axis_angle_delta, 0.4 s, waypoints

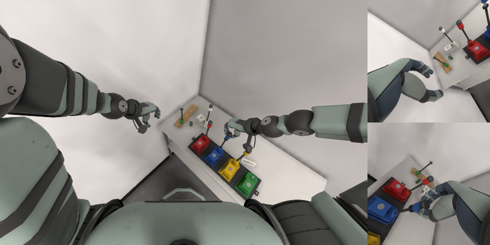R 398 -214 1053, 0 -1 -100, 82 58 0, 16, tips 12 22 105, 20 50 105, 5 51 105, -8 36 47. L 420 129 1132, 0 1 -100, -86 51 1, 41, tips 13 -12 104, 20 -66 105, 6 -66 105, -9 -34 55. Base. Head 0 56. Camera 124 -1 1556, 56 0 -83, 0 -100 0

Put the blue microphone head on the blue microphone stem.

right position: 0.2 -0.1 -0.3; rotation: 0.98 -0.18 0.05 2.6; gripper: 0.1; thumb: 0.1 1.3 -0.4; index: -0.2 -0.8 -0.3; middle: 0.0 -0.4 -0.2; ring: 0.0 -0.1 0.1
left position: -0.1 0.0 0.0; gripper: 4.1; thumb: 0.1 0.0 0.0; index: 0.0 0.0 0.0; middle: 0.0 0.0 0.0; ring: 0.0 0.0 0.0
base: 0.0 0.0 0.0
